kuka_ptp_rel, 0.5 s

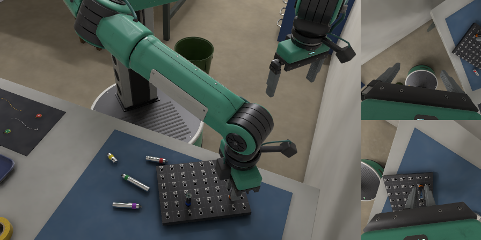R joints 95 0 -122 32 -60 77 128, 812 -87 57, 1 0 -100, 98 -20 1, 20. L joints 96 27 -87 79 94 -96 52, 680 137 179, 0 0 -100, 0 -100 0, 110. Torso joints 553. Camera 1106 -371 729, -59 30 -75, 44 90 1

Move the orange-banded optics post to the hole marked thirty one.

R: PTP_REL {A1 0.71, A2 -0.35, A3 -2.74, A4 0.29, A5 2.58, A6 -0.72, A7 32.49}
R: GRIP(0.0)
L: PTP_REL {A1 0.02, A2 0.05, A3 0.02, A4 0.10, A5 0.01, A6 -0.01, A7 0.05}
